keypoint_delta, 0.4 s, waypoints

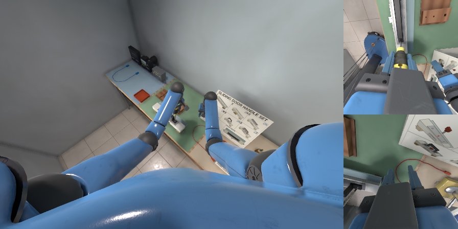R 248 791 469, 0 100 0, 97 0 -23, 40. L 29 684 443, 0 100 0, 87 0 49, 33. Base. Camera 1684, 0 86 52, 100 0 0

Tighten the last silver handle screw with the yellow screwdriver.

R500500500 L501500502463500516540500483 B500500500
